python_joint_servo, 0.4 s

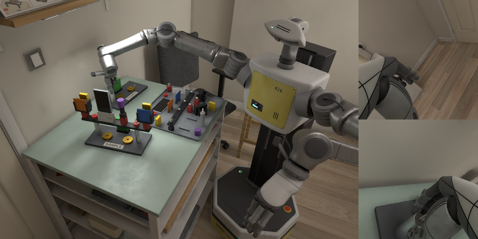R joints 94 83 -120 55 -93 80 -78, 556 -743 98, 0 0 -100, -39 -92 0, 23, tips 15 30 134, 26 69 135, 6 69 135, -10 44 64. L joints 66 86 -48 127 72 -76 60, 604 339 233, 0 0 -100, -100 0 0, 104, tips 9 10 133, 25 -112 135, 6 -113 135, -11 -113 131. Torso joints 625. Base. Camera 1037 518 872, -49 -63 -61, -79 61 0
right.servo_j([1.642, 1.449, -2.090, 0.961, -1.625, 1.395, -1.357])
right.gripper.move(0.023)
right.move_thumb(0.015, 0.030, 0.134)
right.move_index(0.026, 0.069, 0.135)
right.move_middle(0.006, 0.069, 0.135)
right.move_ring(-0.010, 0.044, 0.064)
left.servo_j([1.146, 1.503, -0.841, 2.210, 1.265, -1.330, 1.044])
left.gripper.move(0.104)
left.move_thumb(0.009, 0.010, 0.133)
left.move_index(0.025, -0.112, 0.135)
left.move_middle(0.006, -0.113, 0.135)
left.move_ring(-0.011, -0.113, 0.131)
torso.move(0.625)
base.move(0.000, 0.000, 0.000)

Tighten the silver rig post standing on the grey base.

right.servo_j([1.675, 1.710, -2.062, 1.251, -1.701, 0.882, -2.061])
right.gripper.move(0.029)
right.move_thumb(0.015, 0.028, 0.134)
right.move_index(0.026, 0.072, 0.135)
right.move_middle(0.006, 0.073, 0.135)
right.move_ring(-0.010, 0.044, 0.069)
left.servo_j([1.146, 1.500, -0.842, 2.207, 1.263, -1.329, 1.043])
